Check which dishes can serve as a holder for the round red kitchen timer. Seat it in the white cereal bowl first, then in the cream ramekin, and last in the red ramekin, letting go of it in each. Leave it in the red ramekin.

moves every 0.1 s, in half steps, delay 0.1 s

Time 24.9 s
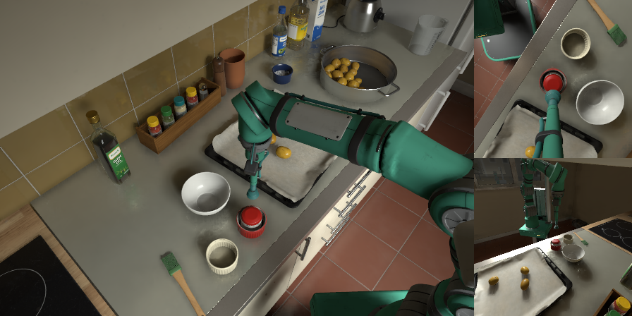C551 R509690374500600500400500497040e581598312

hold
hold
hold
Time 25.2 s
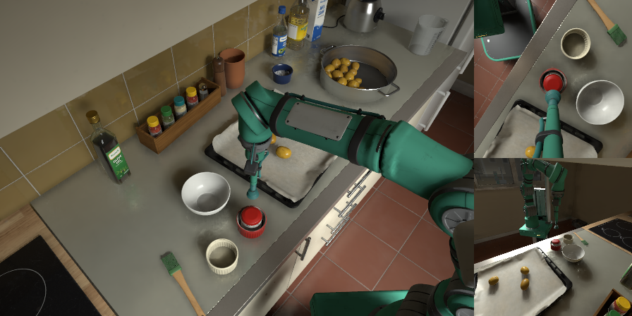C551 R509690374500600500400500497040e581598312

hold
hold
hold
hold
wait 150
done
